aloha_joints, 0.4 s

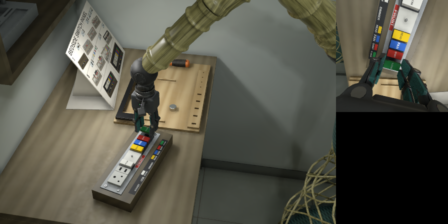R joints 134 -5 -22 104 32 -38 97, 730 -369 881, 0 1 -100, 71 -71 0, 41. Torso joints 584. Base. Camera 1052 649 1868, -28 -70 -65, -93 36 0
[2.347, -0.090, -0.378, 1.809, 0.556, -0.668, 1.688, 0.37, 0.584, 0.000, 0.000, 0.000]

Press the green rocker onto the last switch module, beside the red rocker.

[2.342, -0.087, -0.376, 1.808, 0.557, -0.661, 1.686, 0.28, 0.584, 0.000, 0.000, 0.000]
